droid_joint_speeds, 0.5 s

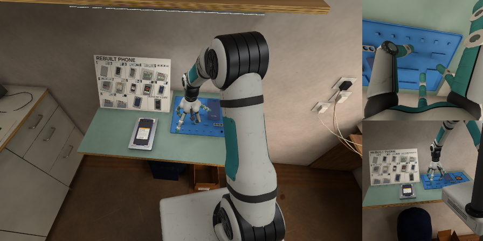R joints -3 36 104 0 40 -26, 590 28 68, 0 0 -100, 87 49 0, 70, tips 0 -43 147, 113 -37 129, 25 35 147, -25 35 147, -112 -36 130. Torso joints 818. Base. Camera 17 175 817, 60 -11 -80, -17 -99 0

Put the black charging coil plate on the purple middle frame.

[0.40, 0.07, -0.09, 0.01, 0.02, 0.27, 0.56, 0.000, 0.000, 0.000, 0.000, 0.000, 0.000, 0.000, 0.000, 0.000, 0.000, 0.000, 0.000, 0.000, 0.000, 0.000, 0.000, 0.000, 0.000, 0.000]
